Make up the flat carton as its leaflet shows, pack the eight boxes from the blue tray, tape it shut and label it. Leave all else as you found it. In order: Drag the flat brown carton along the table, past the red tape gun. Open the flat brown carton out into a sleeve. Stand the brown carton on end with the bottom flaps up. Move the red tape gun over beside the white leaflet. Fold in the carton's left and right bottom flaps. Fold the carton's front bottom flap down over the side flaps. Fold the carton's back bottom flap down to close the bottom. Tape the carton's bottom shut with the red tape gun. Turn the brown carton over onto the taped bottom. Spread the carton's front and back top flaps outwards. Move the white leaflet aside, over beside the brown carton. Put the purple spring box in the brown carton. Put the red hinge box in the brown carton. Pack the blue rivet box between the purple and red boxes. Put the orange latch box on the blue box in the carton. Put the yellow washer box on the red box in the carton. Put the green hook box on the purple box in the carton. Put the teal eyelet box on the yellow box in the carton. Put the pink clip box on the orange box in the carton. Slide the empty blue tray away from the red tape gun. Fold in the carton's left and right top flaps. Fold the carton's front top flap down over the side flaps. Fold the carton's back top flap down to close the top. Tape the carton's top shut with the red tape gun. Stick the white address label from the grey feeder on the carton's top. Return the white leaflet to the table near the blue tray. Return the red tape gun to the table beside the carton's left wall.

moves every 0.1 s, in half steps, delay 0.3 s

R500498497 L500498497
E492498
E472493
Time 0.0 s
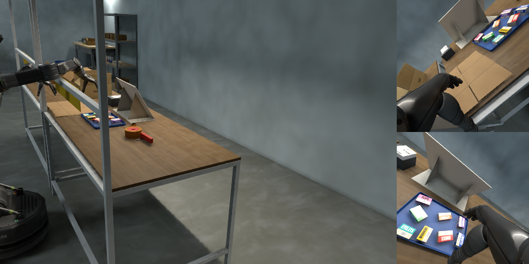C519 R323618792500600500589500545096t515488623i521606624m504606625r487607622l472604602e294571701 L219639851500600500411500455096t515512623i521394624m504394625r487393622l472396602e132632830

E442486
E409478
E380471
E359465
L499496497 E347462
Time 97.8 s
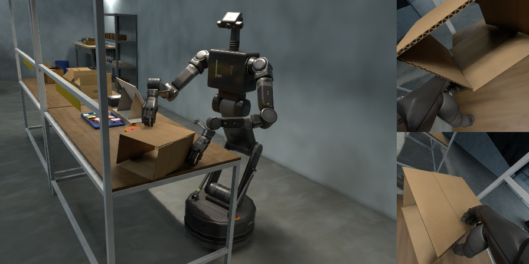C519 R445626657499600491491491401058t515512625i521584626m504586625r488588622l473588609e460604757 L505668637495599516566491575068t515495624i523412625m504412625r487411622l473409609e600614666

R545520461516502500500t502496500 L528444520i500501500
R542524463510502499500i500504500 L520440517
R538528470t505499500 L515442514
R534534478502500499500t507502500 L509446513498502501500
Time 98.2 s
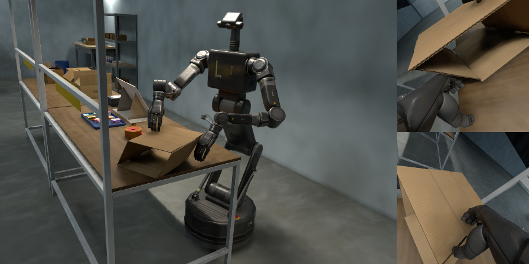C519 R455628648500600504491504400066t512506624i521587626m504588625r488589622l472590609e465599745 L514661641495599516566491575069t515495624i521411625m504411625r487411622l473409609e611612664

R525532483t503502500i501501499e512494487 L508456509
R517516486t500502500i501498499e502488490 L507468508
R508506493t499501500i501498500
hold
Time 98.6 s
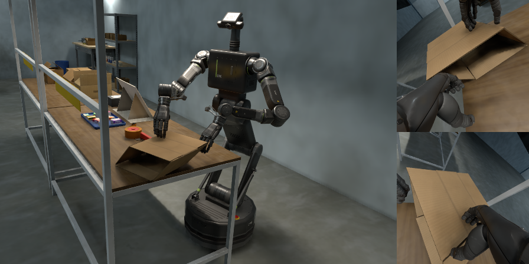C519 R463634642501600509491509401071t516504624i521591626m504589625r488589622l473590609e471597738 L517651644494599516566492575068t515495624i521412625m504411625r487411622l473409609e615609663

Ri500499501 L501498502
Rm501501501
R497498505t500503500i500497500m501498501r500498500l500499500 L502496499
R480478520t500508500i500492500m500492500r500492500l500493500 L512488487497502500500
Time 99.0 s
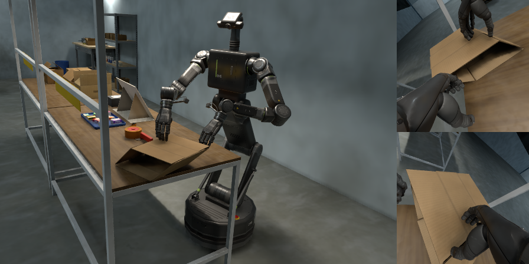C519 R465636640500600508491508401069t516505624i521589625m504588625r488589622l473590609e471595737 L518647645495599516566492575068t515495624i521412625m504411625r487411622l473409609e616608662

R459454538500500500500t500511500i500489500m500489500r500489500l500490500 L525476471496506501500
R444438551493500501500t500509500i500496500m500498500r500494500l499496499 L534468460493508501500
R441438557484500500500t501523497i500489499m500495499r500495500l499497499 L534466457494510502500
R444438557480500501500t503537490i499482497m500490498l500499500 L534466457496510501500
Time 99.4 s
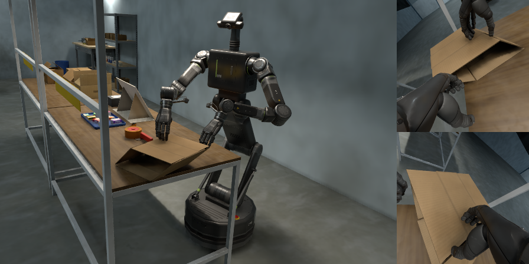C519 R464635640500600508491508401063t516508624i521586625m504586626r488586622l473587610e470595738 L519646643495599515566492574068t515495624i521412625m504411625r487411622l473409609e616607661

R451436553479502503500t503536488i499479496m500487497 L536466456494510500500
R476450542476508505500t499484503i500505501m500500501 L536466456493508501500
R502472530471514509500 L537468457494508502500
R521490521469518511500 L536468456494508502500
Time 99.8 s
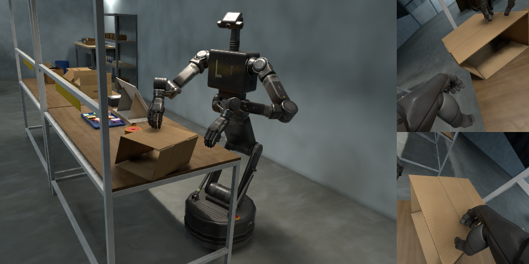C519 R453623650500600499490499400026t516533622i521571625m504577625r488578622l472580609e461598749 L526640634495599512571495570068t515495624i521412625m504411625r487411622l473409609e624601658

R527494519468520512500 L536468456493508501500
R527496519469520513500 L534468457493508501500
R527496519471520512500 L536468459496510501500
R529498518469520511500 L536468459496510501500
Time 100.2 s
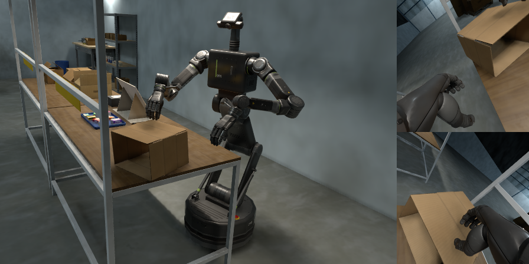C519 R451616656493598481483480404041t516520624i521575625m504576625r488577622l473579609e459605761 L533634625494600508575499566068t515495624i521412625m504411625r487411622l473409609e631593657

R529498518469522511500 L534466457493508501500
R529498518468522512500e557550532 L534468457493508501500
R526498517469522513500 L535468459493508501500
R527498516469520513500e560540530 L535468459494510502500
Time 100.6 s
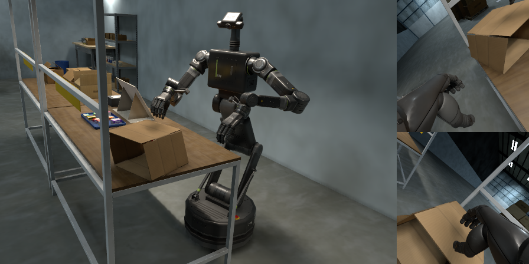C519 R456616658481591462472458413044t515517625i521576626m504577625r488577622l473579609e466616769 L540628616494600505579502561068t515495624i521412625m504411625r487411622l473409609e636587656

R527498516469520513500e555532527 L535468459496510501500
R527498516469520513500e551526525 L534466457496508501500
R527504519471520512500e548524525 L533468458493508501500
R537520534477516510500e533518538 L534468457493508501500
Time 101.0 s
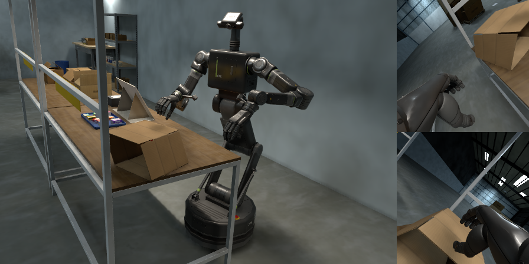C519 R461615661467579448465438430044t515517625i521576626m504577625r488577622l473579609e479625775 L547622607493600501583505556068t515495624i521412625m504411625r487411622l473409609e640581656

R545540548484512506500e530518553 L533470458494508500500
R533536541 L523476472496506501500
R513516521497502503500
hold
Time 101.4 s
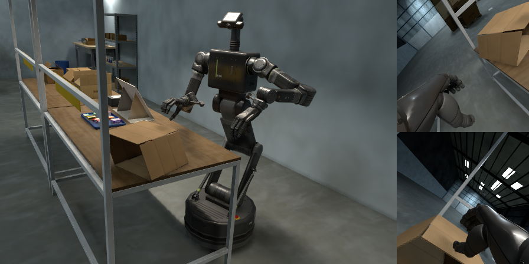C519 R467616664454564439462424448044t515517625i521576626m504577625r488577622l473579609e487630781 L554616597492600497586508550068t515495624i521412625m504411625r487411622l473409609e642577655

R496498501500500500500
hold
hold
hold
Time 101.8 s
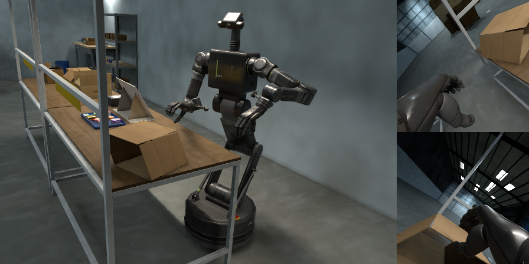C519 R472620670451561438463421452045t515517625i521576626m504577625r488577622l473579609e490631787 L558614594491600495587510548068t515495624i521412625m504411625r487411622l473409609e642576655

hold
R497500503 L495498504
R495502504
hold
hold
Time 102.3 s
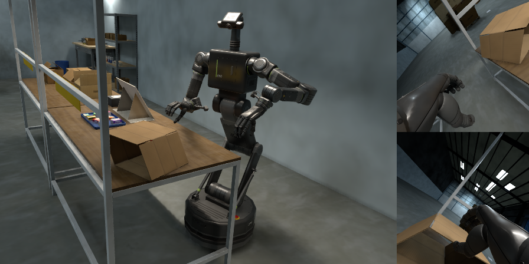C519 R471620670451561438462421452045t515517625i521576626m504577625r488577622l473579609e490631787 L557614594492600496587510548068t515495624i521412625m504411625r487411622l473409609e642576655

R498498501
hold
R494502500
R481520493
R464538486
R456548483500498500500
